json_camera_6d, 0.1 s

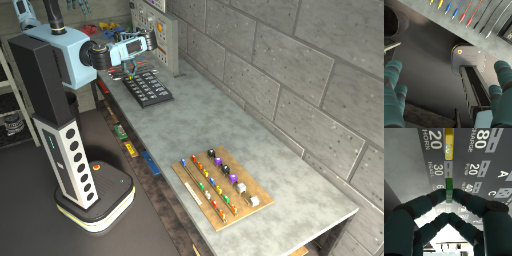R -363 -326 1804, 23 94 27, 87 -32 38, 1, tips 19 -7 130, 19 10 130, -19 5 130, -19 -4 130. L -664 -697 1761, -1 78 62, 85 34 -41, 112, tips 19 66 131, 19 -66 131, -19 -66 131, -19 66 131. Base. Camera 1828, 1 -78 -63
{"right": {"position": [-0.363, -0.326, 1.804], "rotation": [-0.442, -0.142, 0.886, 0.867, -0.323, 0.380], "gripper": 0.001, "thumb": [0.019, -0.007, 0.130], "index": [0.019, 0.010, 0.130], "middle": [-0.019, 0.005, 0.130], "ring": [-0.019, -0.004, 0.130]}, "left": {"position": [-0.664, -0.697, 1.761], "rotation": [0.533, -0.524, 0.664, 0.846, 0.340, -0.410], "gripper": 0.112, "thumb": [0.019, 0.066, 0.131], "index": [0.019, -0.066, 0.131], "middle": [-0.019, -0.066, 0.131], "ring": [-0.019, 0.066, 0.131]}, "base": [0.000, 0.000, 0.000]}

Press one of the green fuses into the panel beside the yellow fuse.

{"right": {"position": [-0.362, -0.314, 1.814], "rotation": [-0.441, -0.148, 0.885, 0.867, -0.326, 0.378], "gripper": 0.000, "thumb": [0.019, 0.021, 0.111], "index": [0.019, -0.032, 0.095], "middle": [-0.019, -0.034, 0.094], "ring": [-0.019, 0.035, 0.093]}, "left": {"position": [-0.664, -0.697, 1.761], "rotation": [0.533, -0.524, 0.664, 0.846, 0.341, -0.410], "gripper": 0.112, "thumb": [0.019, 0.066, 0.131], "index": [0.019, -0.066, 0.131], "middle": [-0.019, -0.066, 0.131], "ring": [-0.019, 0.066, 0.131]}, "base": [0.000, 0.000, 0.000]}
